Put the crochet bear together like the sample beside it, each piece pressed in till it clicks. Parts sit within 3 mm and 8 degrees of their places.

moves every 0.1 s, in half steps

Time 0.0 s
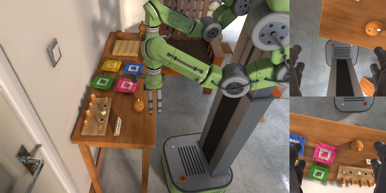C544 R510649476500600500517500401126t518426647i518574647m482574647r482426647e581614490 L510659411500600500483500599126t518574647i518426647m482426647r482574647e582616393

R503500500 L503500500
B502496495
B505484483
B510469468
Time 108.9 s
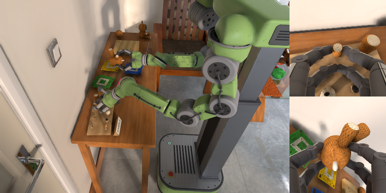C544 R465667497408522532498415553038t520470645i518524645m482522646r482470646e595660502 L439705440431572512518500598014t519514646i518485647m482495642r482505642e552670401

Lt500494498i500509497m500505498r500495498
Lt500501500i500499500m500499500r500501500
Lt500501500i500499500m500499500r500501500
Lt500501500i500499500m500499500r500501500
Lt500502500i500498500m500498500r500502500
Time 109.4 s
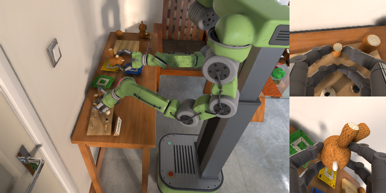C544 R465667497408522532498415553038t520470645i518524645m482522646r482470646e595660502 L439705440431571512518500598019t519517647i518482647m482492643r482507643e552670401

Lt500506500i500495500m500493501r500507501
Lt500507499i500494499m500488502r500512502
Lt500504500m500488503r500512503
Lm500491502r500509502
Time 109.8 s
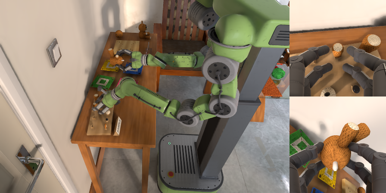C544 R465667497408522532498415553038t520470645i518524645m482522646r482470646e595660502 L439705440431572512517500598031t519523646i518477646m482481645r482519645e552670401

Li500500501r500505502
R503498500503500500500 Li500501500m500497501
R502496501507502497500 Li500501500
R499494502515504496500e487514501 Lr500501500
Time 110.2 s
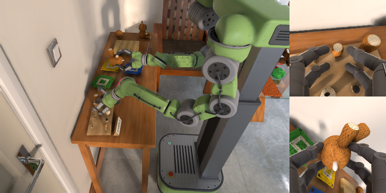C544 R465666498408522533498414551038t520470645i518524645m482522646r482470646e595660502 L439705440431572512517500598030t519523647i518477646m482477646r482522647e552670401

R499490502522506496500 Le497488500
R498490503529506494500e477524498 L503490500e500482500
R496486505533508492500e471528496 L502476501e503478500
R496488505537510490500e469522495 L503458500500500497500e493482503
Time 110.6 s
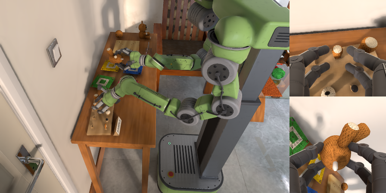C544 R464665499411519542495405531038t520470645i518524645m482522646r482470646e590665502 L439702440431572512518500598030t519523647i518477646m482477647r482523646e552668401

R496488505537510490500e470510493 L501438498499500494500e484482506
R495488504537508490500 L498438499495504486500e466476513
R496490505537508490500e488500496 L498458499490510476500e451468517
R496488505536510491500e476504492 L497472498489514467500e465480512
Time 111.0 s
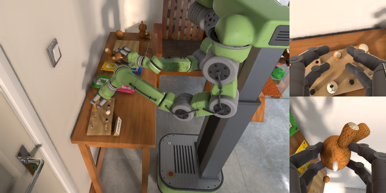C544 R463662500415513552488401505038t520470645i518524645m482522646r482470646e585666500 L439692440441580512522502597030t519523647i518477646m482477647r482523646e546663403

R496490505536510491500 L500482497490514466500
R495488504537510490500 L498488496488514465500
R495486504537508490500 L497484498488514465500
R496488505536508491500 L500488497488512465500
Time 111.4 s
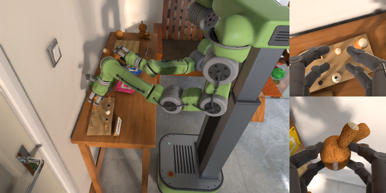C544 R461660502420504560480404480038t520470645i518524645m482522646r482470646e580667499 L439690439464593510533503594030t519523647i518477646m482477647r482523646e533656407

R498488506536508491500 L498486499488512465500
R498488506536510491500 L498488499487514466500
R495490506537510490500 L498486499489514467500
R496490505534508490500 L500490497491512469500
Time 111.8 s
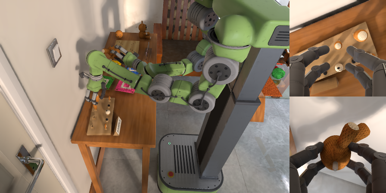C544 R460658503424494565471414458038t520470645i518524645m482522646r482470646e577667497 L439688439488599504542502591030t519523647i518477646m482477647r482523646e520644411

R498492503529506494500 L500490497491510474500
R500492503521504495500e495504496 L501492498494508481500e466452510
R500494503514504498500 L503494500497506488500
hold
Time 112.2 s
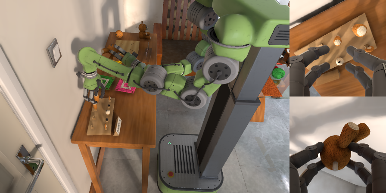C544 R460657504426487566467422447038t520470645i518524645m482522646r482470646e576668496 L439687439500600500547500588030t519523647i518477646m482477647r482523646e512634414

R503498500503500500500
L501498498
R501498498
hold
hold
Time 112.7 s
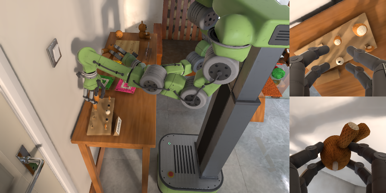C544 R460657504426487565467422447038t520470645i518524645m482522646r482470646e576668496 L439687439500600500547500588030t519523647i518477646m482477647r482523646e511634414

L501506498
L501518498
L502534497
L502546497
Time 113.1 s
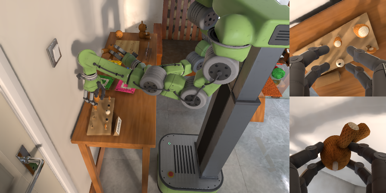C544 R460657504425487565467422447038t520470645i518524645m482522646r482470646e576668496 L439690439500600500547500588030t519523647i518477646m482477647r482523646e512636414

L501548498
L501542498
L503528500
L503516500
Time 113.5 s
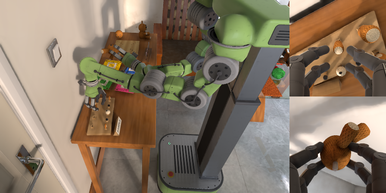C544 R460657504425487565467422447038t520470645i518524645m482522646r482470646e576668496 L439699438501600500547500588030t519523647i518477646m482477647r482523646e512640414

L503506500
L503502500
hold
hold
Lt500497500i500502500m500503500r500498500
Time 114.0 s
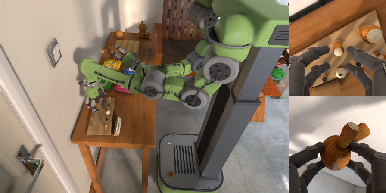C544 R460657504425487565467422447038t520470645i518524645m482522646r482470646e576668496 L439700439500600500547500588030t519523647i518477646m482477647r482523646e512641413

Lt500492500i500508500m500508500r500492500
Lt500488500i500512500m500512500r500488500
Lt500495499i500507498m500507498r500493498
Lt500481490i500528485m500528485r500473486
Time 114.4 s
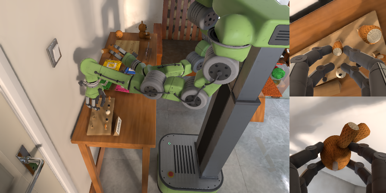C544 R460657504425487565467422447038t520470645i518524645m482522646r482470646e576668496 L439700439500600500547500588017t519516647i518483647m482488645r482512645e512640413

Lt500465477i500548464m500544466r500456466
L501498498t500457466i500554449m500546455r500454455
L501490498t500459468i500554451m500542459r500457459
L501478498t499458468i500555450m500543459r500456459
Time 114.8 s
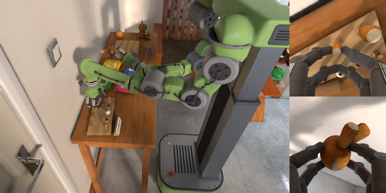C544 R460657504425487565467422447038t520470645i518524645m482522646r482470646e576668496 L439699439500600500547500588013t519513644i518484645m482496641r482505641e512640413

L503460500t499459469i500555449
L504444501500498503500t499460470
L509424504502494504500
L515410511504490505500
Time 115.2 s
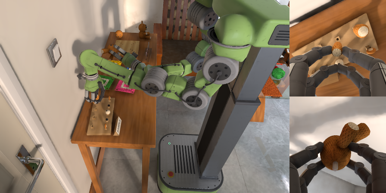C544 R460657504425487565467422447038t520470645i518524645m482522646r482470646e576668496 L440687439498600501545500589013t518513644i518484645m482496641r482505641e513636413

L526400519506482509500
L536400526508474513500
L541398532511468515500
L541400535513466517500
